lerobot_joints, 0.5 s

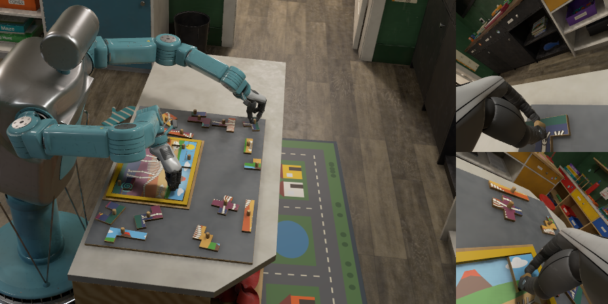R joints 125 16 -112 116 75 -101 148, 519 -112 43, 1 -1 -100, 63 -77 2, 0, tips 15 37 124, 16 60 125, 7 43 68. L joints 105 32 -89 65 50 -79 81, 751 310 36, 0 0 -100, -72 -69 0, 2, tips 15 -35 125, 16 -59 126, 6 -43 74. Torso joints 97. Base. Camera 766 -1509 1271, -5 79 -61, 99 10 6
{"right_j1.pos": 124.9, "right_j2.pos": 16.4, "right_j3.pos": -111.6, "right_j4.pos": 115.5, "right_j5.pos": 75.1, "right_j6.pos": -101.0, "right_j7.pos": 148.2, "right_grip.pos": 0, "right_thumb_x.pos": 15.2, "right_thumb_y.pos": 36.9, "right_thumb_z.pos": 124.5, "right_index_x.pos": 15.6, "right_index_y.pos": 59.5, "right_index_z.pos": 125.4, "right_middle_x.pos": 6.8, "right_middle_y.pos": 43.4, "right_middle_z.pos": 68.2, "left_j1.pos": 105.4, "left_j2.pos": 31.9, "left_j3.pos": -88.7, "left_j4.pos": 64.7, "left_j5.pos": 50.2, "left_j6.pos": -79.2, "left_j7.pos": 81.0, "left_grip.pos": 2, "left_thumb_x.pos": 15.2, "left_thumb_y.pos": -34.7, "left_thumb_z.pos": 125.0, "left_index_x.pos": 15.8, "left_index_y.pos": -59.1, "left_index_z.pos": 126.0, "left_middle_x.pos": 6.1, "left_middle_y.pos": -43.4, "left_middle_z.pos": 73.8, "t1.pos": 96.6, "forward.pos": 0.0, "left.pos": 0.0, "turn_left.pos": 0.0}

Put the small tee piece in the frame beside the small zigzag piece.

{"right_j1.pos": 124.8, "right_j2.pos": 16.8, "right_j3.pos": -111.9, "right_j4.pos": 115.5, "right_j5.pos": 74.5, "right_j6.pos": -100.7, "right_j7.pos": 147.9, "right_grip.pos": 0, "right_thumb_x.pos": 15.3, "right_thumb_y.pos": 41.4, "right_thumb_z.pos": 122.9, "right_index_x.pos": 15.7, "right_index_y.pos": 55.0, "right_index_z.pos": 124.1, "right_middle_x.pos": 6.7, "right_middle_y.pos": 43.3, "right_middle_z.pos": 68.0, "left_j1.pos": 105.4, "left_j2.pos": 31.9, "left_j3.pos": -88.7, "left_j4.pos": 64.6, "left_j5.pos": 50.2, "left_j6.pos": -79.2, "left_j7.pos": 81.0, "left_grip.pos": 0, "left_thumb_x.pos": 15.2, "left_thumb_y.pos": -41.9, "left_thumb_z.pos": 123.8, "left_index_x.pos": 16.7, "left_index_y.pos": -52.5, "left_index_z.pos": 124.7, "left_middle_x.pos": 6.1, "left_middle_y.pos": -43.5, "left_middle_z.pos": 70.8, "t1.pos": 96.6, "forward.pos": 0.0, "left.pos": 0.0, "turn_left.pos": 0.0}
